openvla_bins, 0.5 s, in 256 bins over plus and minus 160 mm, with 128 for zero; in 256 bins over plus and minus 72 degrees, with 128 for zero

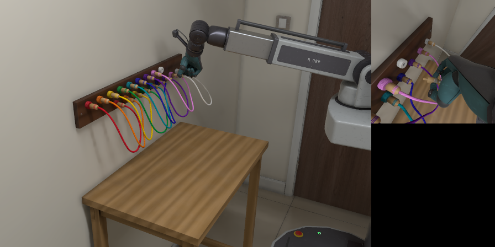R -25 -183 1564, -52 82 26, 37 -6 93, 0, tips 14 36 105, 19 58 103, 7 32 69, -8 29 64, -17 31 56. Base. Camera 784, 1 -91 -42

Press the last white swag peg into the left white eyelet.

105 119 136 127 133 130 0 128 126 131 128 130 131 128 128 128 128 128 128 128 128 128 128 128 128
